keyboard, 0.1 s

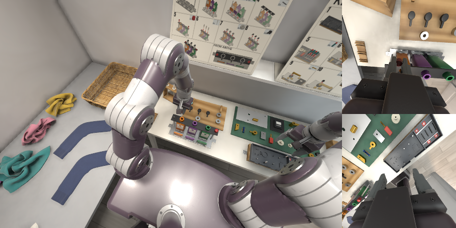R 523 612 194, -1 100 1, 59 1 -80, 74. L 62 675 421, 1 100 1, 89 0 -45, 17. Base. Camera 827, 0 86 51, 100 0 0

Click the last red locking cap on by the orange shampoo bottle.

L> a13 r7 s9 x9
